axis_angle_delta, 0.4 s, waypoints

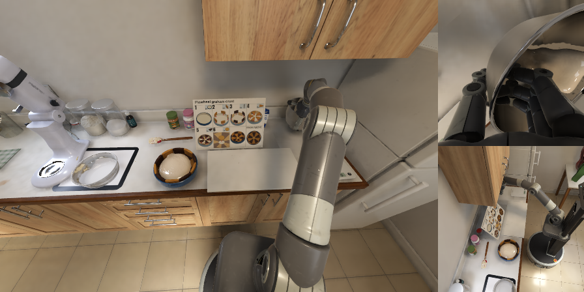R 858 -197 127, 40 -18 -90, 81 -38 44, 11, tips 0 -57 187, 30 -23 140, 0 -23 133, -30 -21 145. Base. Head 11 47. Camera 19 171 695, 67 13 -73, 18 -98 0

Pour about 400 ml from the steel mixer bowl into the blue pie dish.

position: 0.0 0.0 0.3; rotation: -0.38 -0.92 0.00 0.9; gripper: 0.0; thumb: 0.0 2.1 0.1; index: 0.0 -0.4 -0.6; middle: 0.0 -0.5 -0.9; ring: 0.0 -0.4 -0.5
base: 0.0 0.0 0.0
head: -0.1 0.0
